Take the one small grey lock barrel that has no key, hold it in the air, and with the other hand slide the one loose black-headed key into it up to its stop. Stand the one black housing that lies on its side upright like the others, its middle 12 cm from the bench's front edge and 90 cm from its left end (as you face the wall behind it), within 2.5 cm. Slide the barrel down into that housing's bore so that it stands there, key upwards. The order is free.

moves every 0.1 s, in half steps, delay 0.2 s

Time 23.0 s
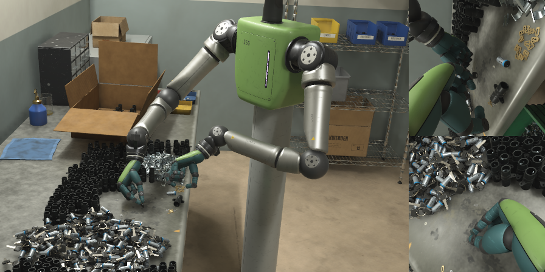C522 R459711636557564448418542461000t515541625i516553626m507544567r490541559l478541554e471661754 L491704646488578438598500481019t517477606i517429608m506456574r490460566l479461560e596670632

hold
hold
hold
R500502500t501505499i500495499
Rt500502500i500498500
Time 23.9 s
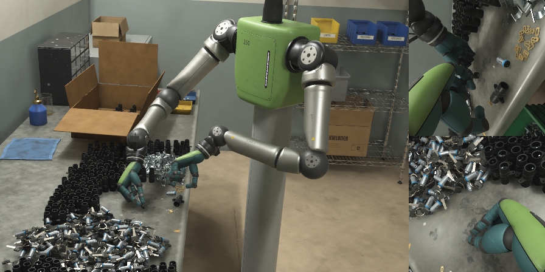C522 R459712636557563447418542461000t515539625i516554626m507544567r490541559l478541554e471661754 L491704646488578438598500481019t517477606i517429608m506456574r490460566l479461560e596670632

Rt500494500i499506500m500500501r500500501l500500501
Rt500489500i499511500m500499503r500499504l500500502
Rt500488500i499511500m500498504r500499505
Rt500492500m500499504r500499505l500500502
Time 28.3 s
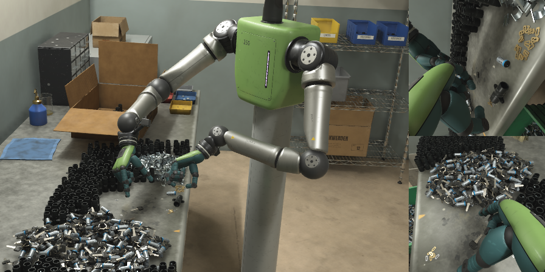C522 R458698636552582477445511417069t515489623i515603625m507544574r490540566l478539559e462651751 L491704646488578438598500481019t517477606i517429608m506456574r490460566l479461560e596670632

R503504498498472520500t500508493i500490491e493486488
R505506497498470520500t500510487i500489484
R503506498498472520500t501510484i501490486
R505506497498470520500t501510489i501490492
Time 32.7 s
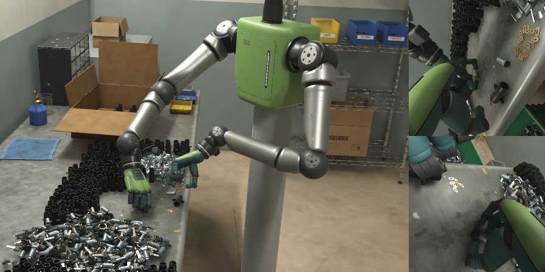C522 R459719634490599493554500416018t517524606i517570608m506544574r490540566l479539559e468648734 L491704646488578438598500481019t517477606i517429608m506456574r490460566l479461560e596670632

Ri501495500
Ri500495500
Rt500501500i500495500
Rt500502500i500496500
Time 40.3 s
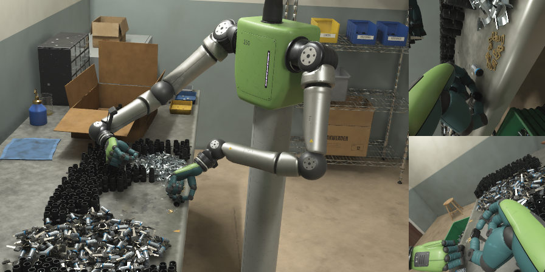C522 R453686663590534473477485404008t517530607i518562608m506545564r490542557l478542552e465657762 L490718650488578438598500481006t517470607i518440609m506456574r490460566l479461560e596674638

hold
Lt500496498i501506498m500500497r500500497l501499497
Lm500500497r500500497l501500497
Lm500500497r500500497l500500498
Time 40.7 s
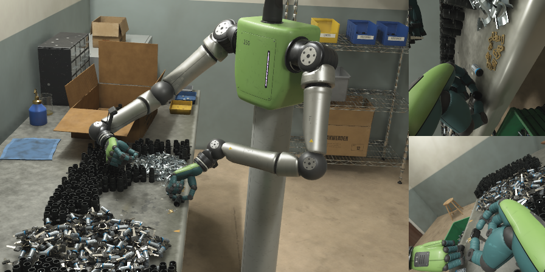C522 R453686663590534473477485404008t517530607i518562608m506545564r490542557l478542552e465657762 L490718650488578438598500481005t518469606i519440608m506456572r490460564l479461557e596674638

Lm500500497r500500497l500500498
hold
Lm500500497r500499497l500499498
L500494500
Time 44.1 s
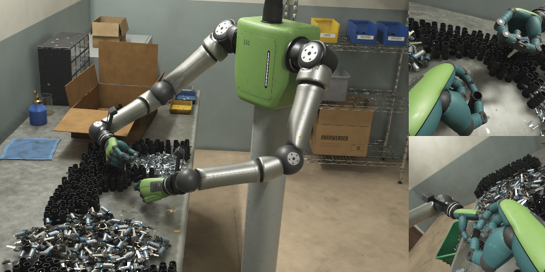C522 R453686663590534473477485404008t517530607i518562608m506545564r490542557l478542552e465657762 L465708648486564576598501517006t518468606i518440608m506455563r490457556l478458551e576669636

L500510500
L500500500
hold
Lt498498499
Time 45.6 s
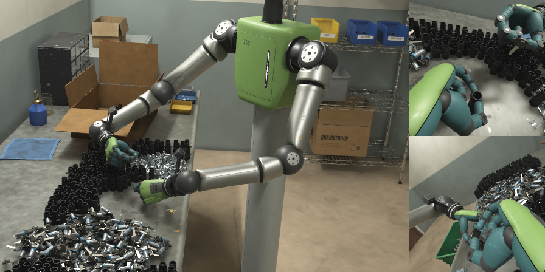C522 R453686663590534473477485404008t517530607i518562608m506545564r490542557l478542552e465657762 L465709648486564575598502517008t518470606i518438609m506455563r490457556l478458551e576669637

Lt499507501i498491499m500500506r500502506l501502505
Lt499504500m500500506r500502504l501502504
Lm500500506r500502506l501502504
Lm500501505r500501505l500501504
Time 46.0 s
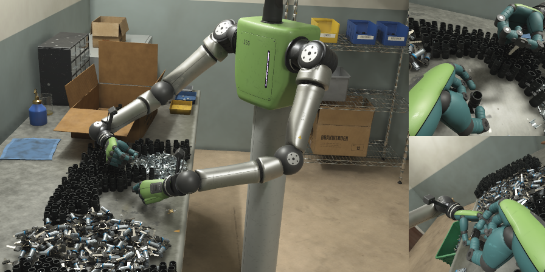C522 R453686663590534473477485404008t517530607i518562608m506545564r490542557l478542552e465657762 L465709648486564575598502517021t517478607i517429608m506456568r490458560l478460554e576669637

Ll500500504
Lr500500502
Lr500500501
Lr500500501
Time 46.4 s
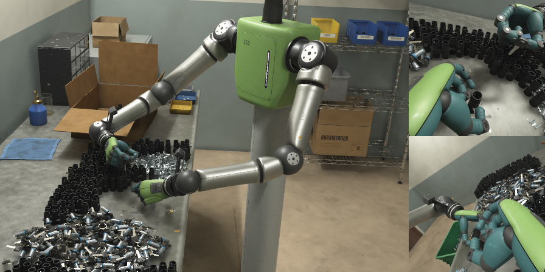C522 R453686663590534473477485404008t517530607i518562608m506545564r490542557l478542552e465657762 L465709648486564575598502517021t516478606i516427608m506457574r490460565l478461559e576669637

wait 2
L501494497
L503484494
L506472490497504502500
L510464490490512506500
L515466498480522514500
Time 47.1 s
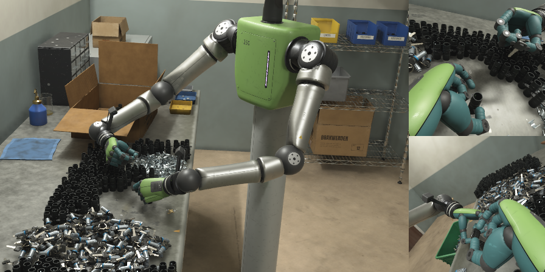C522 R453686663590534473477485404008t517530607i518562608m506545564r490542557l478542552e465657762 L466707647486565575599502517021t516478606i516427608m506457574r490460566l478461559e577669636

L522476510472532519500
L525486520466538522500
L526492522463542524500
L527496523461544525500
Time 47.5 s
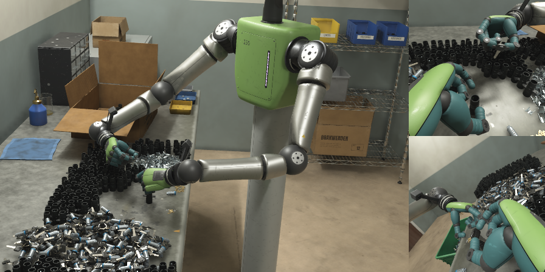C522 R453686663590534473477485404008t517530607i518562608m506545564r490542557l478542552e465657762 L469701647491575565599514497021t516478606i516427608m506457574r490460566l478461559e579667633

L525496523464542525500i500501500
L523500524464542525500t500496500i500503500
L520502523463542524500t500497499i500503499r500500499
L518504524463542524500t500498500i500502500r500501500
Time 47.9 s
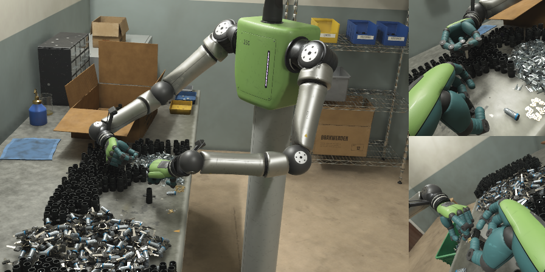C522 R453686663590534473477485404008t517530607i518562608m506545564r490542557l478542552e465657762 L475701651493590544588527460021t516478606i517428608m506457574r490460566l478461559e581666630

L516506523464542525500t500501500i500501500r500500501
L516508523464542525500t500499499i500503499m500500499r500500499l501500499
L513512523463542524500t501499500i500501500m500500501r500499500l501500500
L511514524463542524500i500502500m500499500r500500499
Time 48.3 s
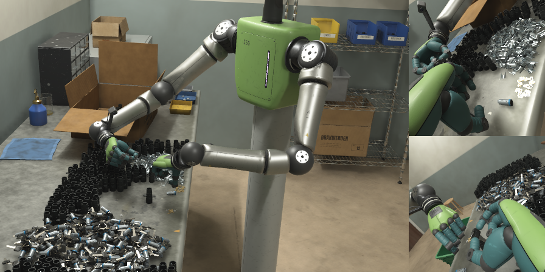C522 R453686663590534473477485404008t517530607i518562608m506545564r490542557l478542552e465657762 L479702656485597520564525428017t516476606i517431608m506457574r490460566l478461559e583665629

L510516522463542524500t501499501i500501501m500500501r500500501l500500501
L509520520465538523500t500499500i500502500r499500500
L508526518470534520500t500496499i501504499m500500497r500500498l500500498
L505526513478524515500t500499500i500499500m499500500r501500500l501500500
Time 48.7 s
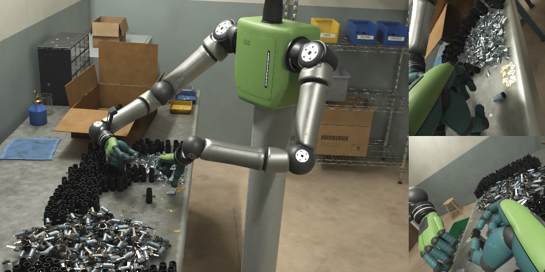C522 R453686663590534473477485404008t517530607i518562608m506545564r490542557l478542552e465657762 L481705660470595500534511406015t517475606i517433608m506456574r490460566l479461559e583665628

L501520506489512509500i500498500m500500501r500500501l500500501
L502512503497506502500
Lt500501500
L500500500500500500500
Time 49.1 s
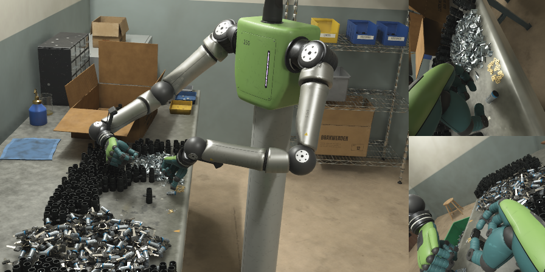C522 R453686663590534473477485404008t517530607i518562608m506545564r490542557l478542552e465657762 L482710662460591492518500402013t517473606i517432607m506457574r490460566l479461560e584665628

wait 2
L499502498
L497506499
L496514500
L495522499500498500500
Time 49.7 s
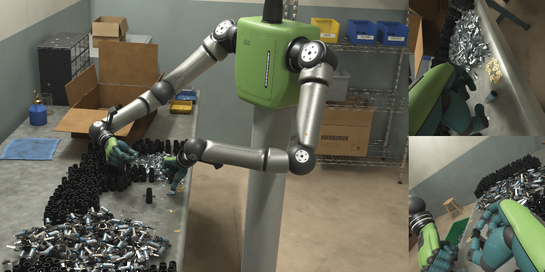C522 R453686663590534473477485404008t517530607i518562608m506545564r490542557l478542552e465657762 L482711662460591492518500402014t517474606i517432607m506457574r490460566l478461560e584665628

L495526499
L496528500
L498524501
L498516501
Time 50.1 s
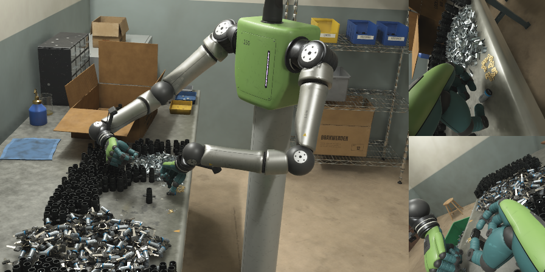C522 R453686663590534473477485404008t517530607i518562608m506545564r490542557l478542552e465657762 L480715662460591492519500402014t517474606i517432607m506457574r490460566l478461560e583666629

hold
L500502500
hold
hold
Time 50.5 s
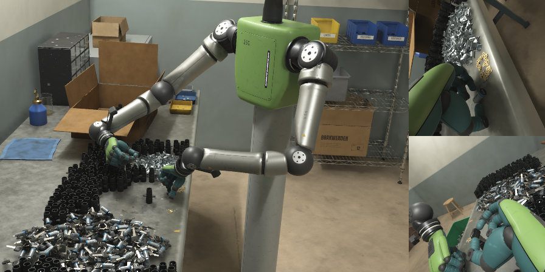C522 R453686663590534473477485404008t517530607i518562608m506545564r490542557l478542552e465657762 L480718662460591492519500402014t517474606i517432607m506457574r490460566l478461560e583667631

hold
L500502500
hold
L500502500
L500504500t500497500i500503500
Lt500495500i500504500
Li500504501
Li500504501
Li500504501
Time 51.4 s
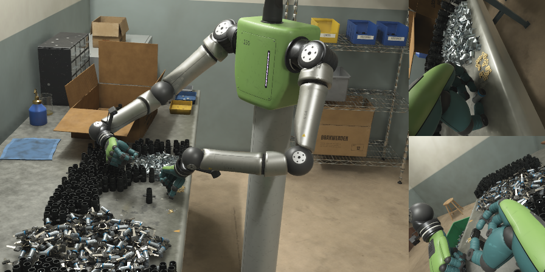C522 R453686663590534473477485404008t517530607i518562608m506545564r490542557l478542552e465657762 L480719662460591492519500402009t517470606i518435607m506457574r490460566l478461560e583667631

Lt500499500i500504500
Lt500498500i500505500
Lt500497500
L502502499t500497500i500504501
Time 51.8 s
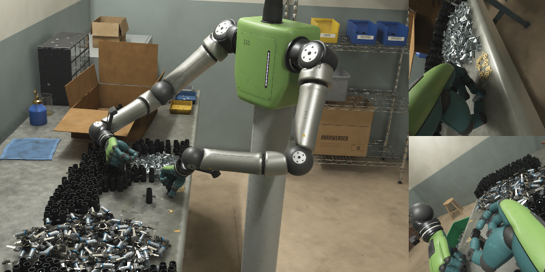C522 R453686663590534473477485404008t517530607i518562608m506545564r490542557l478542552e465657762 L480719662460591492519500402005t517468606i518439607m506457574r490460566l478461560e583667631

Lt500499500i500500501
Lt500499499i500501499m500500499r500500499l501500499
Lt501497498i501503498m500500497r500500497l501500497
hold
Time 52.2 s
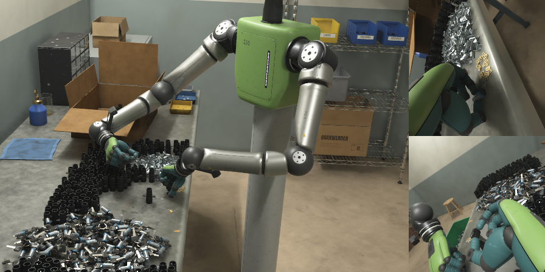C522 R453686663590534473477485404008t517530607i518562608m506545564r490542557l478542552e465657762 L480719662460591492519500402002t517466607i518442608m506457574r490460566l478461560e583667631

Lt501496499i501504499m500500497r500500497l501500497
Lm500500497r500500497
Li500504499m500500497r500500497l500500498
Lt500496498m500500497r500500497l500500498
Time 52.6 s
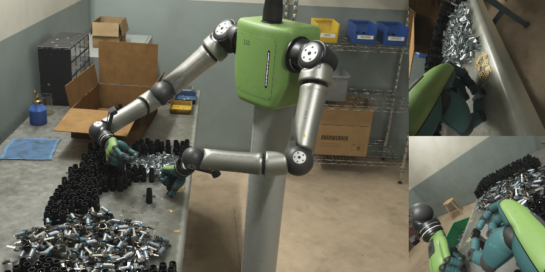C522 R453686663590534473477485404008t517530607i518562608m506545564r490542557l478542552e465657762 L480719662460591492519500402001t518466606i519442607m506456571r490460563l479461556e583667631

hold
L499498498i501504498m500500497r500499497l500499498
L500492500
L500486500t501497499m500500497r500499498l500499498
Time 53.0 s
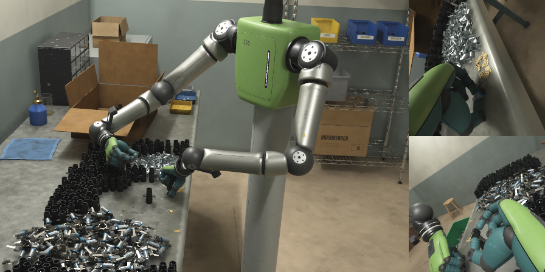C522 R453686663590534473477485404008t517530607i518562608m506545564r490542557l478542552e465657762 L480719662460591492519500402001t517466606i518442607m507456567r490460560l479461554e583667631

L499480498t500499499i500502499m500499499r500498499l500499499
L497474495m500499501r500499501l500500501
L493468492502498499500m500500502
L491462489511494496500t500499500m500500503r500500502l501501502
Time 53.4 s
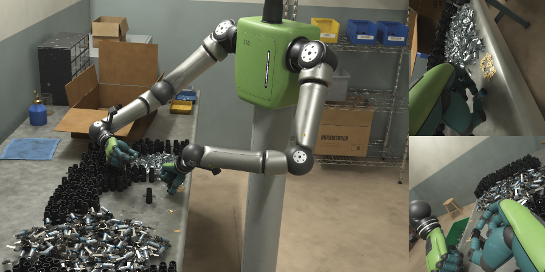C522 R453686663590534473477485404008t517530607i518562608m506545564r490542557l478542552e465657762 L480715661460591492519500402001t518466606i518442607m507456564r490458557l478459552e583666630

L490462483521488492500
L491472480532480488500
L491478480540474486500t500498499i500502499r500500501
L491484480542472485500
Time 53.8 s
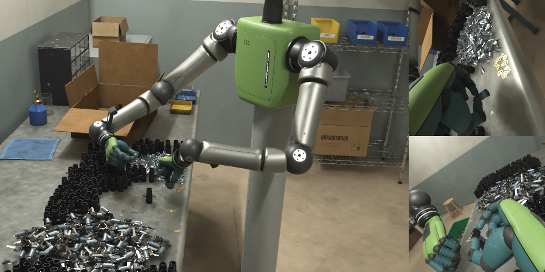C522 R453686663590534473477485404008t517530607i518562608m506545564r490542557l478542552e465657762 L478708659464593500526510404002t517466606i518443607m507456567r490458560l479460554e582665628

L491486480541474483500
L491488480541474483500
L491488480542472485500
R504496495500502500500 L491488480542472485500
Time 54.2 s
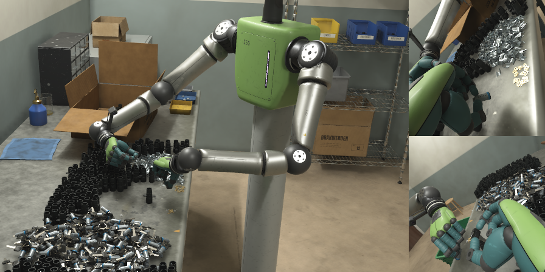C522 R453686663590534473477485404008t517530607i518562608m506545564r490542557l478542552e465657762 L477704655474594523547534418002t517466606i518443607m507456567r490458560l479460554e581665629

R508492491500506500500 L488488479542472485500
R514486485500510500500 L489490481540474486500
R523480480498514501500 L492492482540474486500
R527478475497516499500 L491494480541472483500
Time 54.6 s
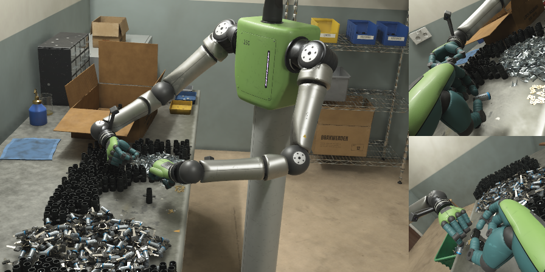C522 R454685661589534470474485405008t517530607i518562608m506545564r490542557l478542552e466657763 L474701652477585547567549444002t517466606i518443607m507456567r490458560l479460554e580667632

R528478472499518498500 L489494481541472483500
R529478470499520498500 L487494482542474485500
R531480470498520501500 L487494482542474485500
R531484470498520501500 L487494482540472486500
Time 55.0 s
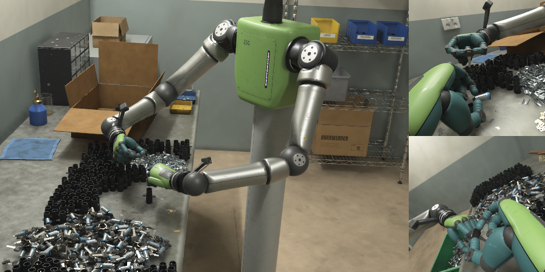C522 R460680655585533459462484409008t517530607i518562608m506545564r490542557l478542552e468660768 L472699648475570567582553476002t517466606i518443607m507456567r490458560l479460554e580669635

R530486469497520499500e507506512 L488496484539472484500
R532488468497520499500e505504509 L488496484542472485500
R532488468500520500500e506504506 L487496482542474485500
R532492468500520500500e505504501 L488498484542474485500
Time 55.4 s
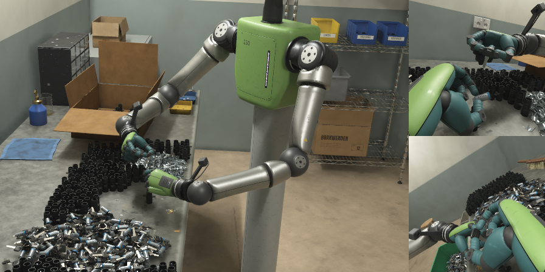C522 R466677647578533446449483416008t517530607i518562608m506545564r490542557l478542552e471662772 L469697645466550580589545509002t517466606i518443607m507456567r490458560l479460554e581672639

R527498471497518499500e504504495 L487498485538474485500
R517508474497512499500e507506489 L490498490530478487500
R508516477498508501500 L493498492521486492500
R500518484500504500500 L498500497510494497500
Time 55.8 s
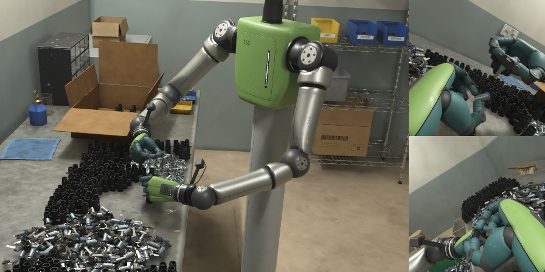C522 R472675640570532436438482424008t517530607i518562608m506545564r490542557l478542552e471663772 L466695641455529584588527538002t517466606i518443607m507456567r490458560l479460554e583674643

R498514492
R498508497 L501500502500500500500
hold
R500500500
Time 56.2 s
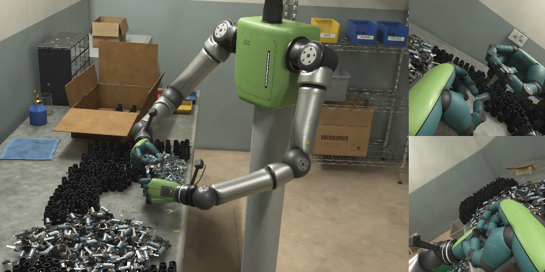C522 R472679637568532434436482425008t517530607i518562608m506545564r490542557l478542552e474665769 L465695641452525584587522544002t517466606i518443607m507456567r490458560l479460554e584675644

hold
L499500498
L500502496496500498500
L501504490491502496500e501490478
L503506485482506492500
L503510477475510489500
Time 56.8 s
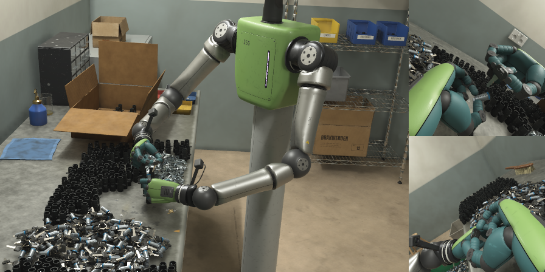C522 R472679637568532434436482425008t517530607i518562608m506545564r490542557l478542552e474665769 L465695640452526584587522543002t517466606i518443607m507456567r490458560l479460554e584675644

L504510475471512489500
L506512474470512487500
L506514474469512486500
L505514476467510487500
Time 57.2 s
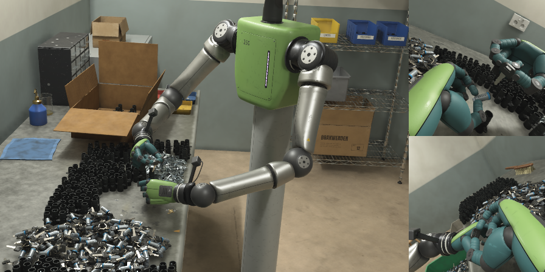C522 R472679637568532434436482425008t517530607i518562608m506545564r490542557l478542552e474665769 L466698636460543581591523534002t517466606i518443607m507456567r490458560l479460554e584671636

L503512477467510487500
L504512479470512487500
L505514481470512487500
L505514485469510486500
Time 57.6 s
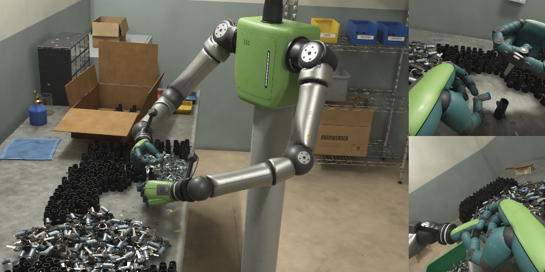C522 R472679637568532434436482425008t517530607i518562608m506545564r490542557l478542552e474665769 L467702630471565571596520521002t517466606i518443607m507456567r490458560l479460554e582665628

L504512486469510486500
L504514486470512487500
L505516488468512488500
L504514491468512488500
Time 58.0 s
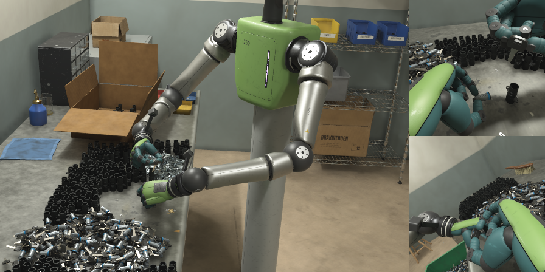C522 R472679637568532434436482425008t517530607i518562608m506545564r490542557l478542552e474665769 L469706626484582555599513508002t517466606i518443607m507456567r490458560l479460554e580660623

L504514491470510487500
L504514491474508487500e489480485
L503510494481506490500
L502506496488504495500
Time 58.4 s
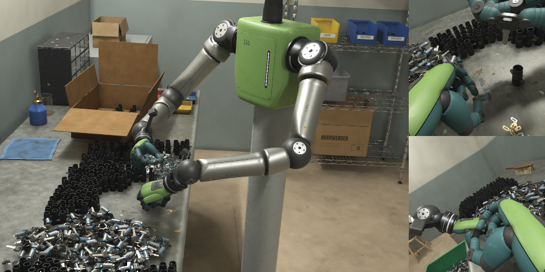C522 R472679637568532434436482425008t517530607i518562608m506545564r490542557l478542552e474665769 L470709623496593535600505497002t517466606i518443607m507456567r490458560l479460554e578656620

hold
hold
L500500500498502501500
L499508503491502501500
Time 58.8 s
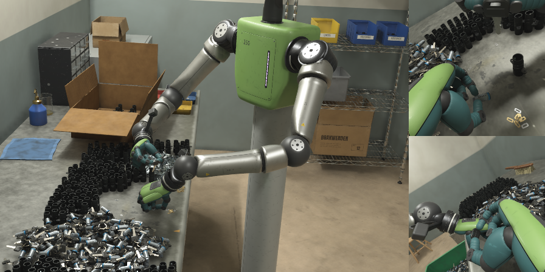C522 R472679637568532434436482425008t517530607i518562608m506545564r490542557l478542552e474665769 L471711622502597526600500494001t517466606i518443607m507456567r490458560l479460554e577654618

L499516503484500500500
L501520502479500500500
L500520500478500501500
L501516497476500502500
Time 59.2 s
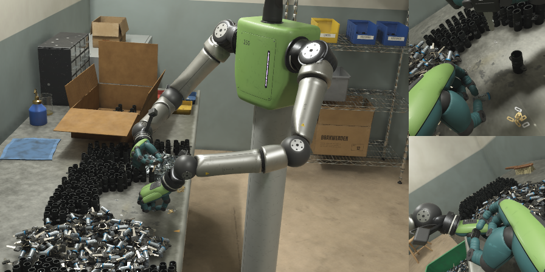C522 R472679637568532434436482425008t517530607i518562608m506545564r490542557l478542552e474665769 L471713622502598520600500493001t517466606i518443607m507456567r490458560l479460554e577654619

L500512496476500502500
L499512494476498502500
L498514497478500501500
L499508498487500501500
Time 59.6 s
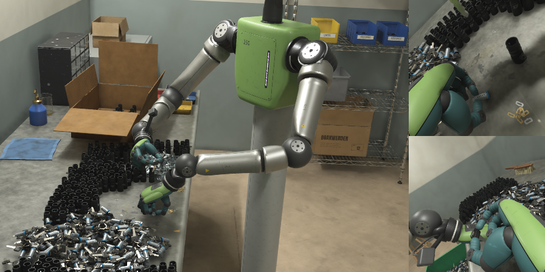C522 R472679637568532434436482425008t517530607i518562608m506545564r490542557l478542552e474665769 L471717620500600502600500493001t517466606i518443607m507456567r490458560l479460554e578655619

Lt500499500
Li500501500
Lt500501500i500499500
Li500498500
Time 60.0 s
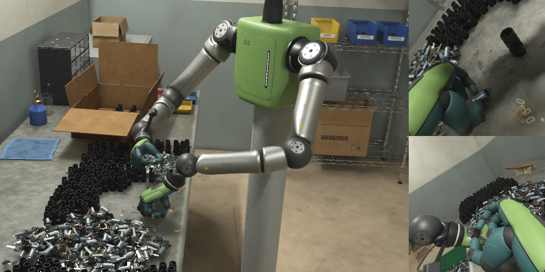C522 R472679637568532434436482425008t517530607i518562608m506545564r490542557l478542552e474665769 L471718619499600492600500494001t517466606i519443607m507456567r490458560l479460554e579656620

Lt500503500i500497500
Lt500503500
Lt500506501i499493500m500501503r500500502l500500502
Lt500504500m500501505
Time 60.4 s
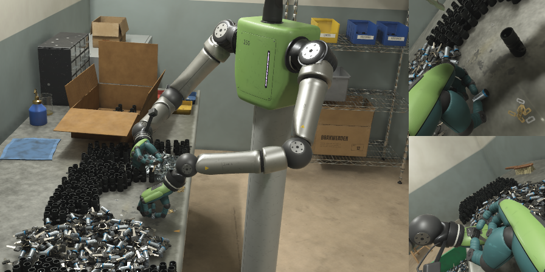C522 R472679637568532434436482425008t517530607i518562608m506545564r490542557l478542552e474665769 L471718619499600492600500494004t517467606i519441607m507456568r490458560l479460554e579656620

Lt500502500m500500505
Lr500500502l500500502
Lm500500502
Lr499500502l500500502
